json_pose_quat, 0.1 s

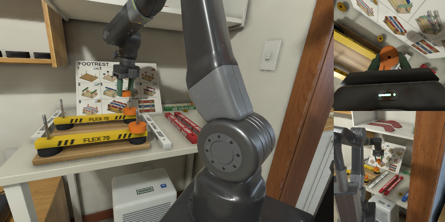R 573 -154 139, 17 0 -99, 4 -100 0, 49. Base. Camera 12 324 286, 54 -79 -30, -82 -58 4
{"arm": {"position": [0.573, -0.154, 0.139], "rotation": [0.001, -0.996, -0.018, -0.086], "gripper": 0.049}, "base": [0.000, 0.000, 0.000]}

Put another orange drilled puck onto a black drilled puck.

{"arm": {"position": [0.592, -0.103, 0.147], "rotation": [0.003, -0.996, -0.036, -0.086], "gripper": 0.039}}
